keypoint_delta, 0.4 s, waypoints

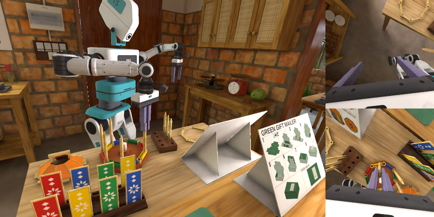R -61 341 654, 0 100 0, -57 0 -82, 13. L 124 238 1358, 0 100 0, -44 0 -90, 128. Base. Camera 538, 2 35 94, 100 -6 0

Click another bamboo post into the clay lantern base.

R479514480490500491504500510 L500500500500500500500499500 B500500500
